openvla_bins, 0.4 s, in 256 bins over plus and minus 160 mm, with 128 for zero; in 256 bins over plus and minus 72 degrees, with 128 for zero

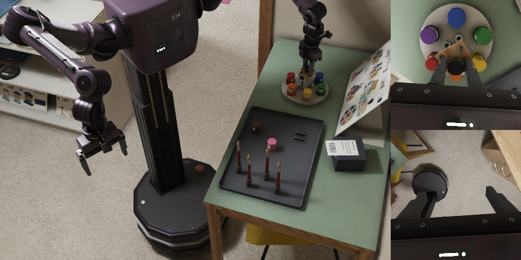R -261 91 1337, 8 68 73, -82 46 -35, 110. L 495 -273 2008, 7 68 73, 37 67 -65, 32. Base. Camera 1447, -8 -68 -73

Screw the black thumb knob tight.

128 128 128 128 128 128 255 128 128 128 128 130 131 56 128 128 128
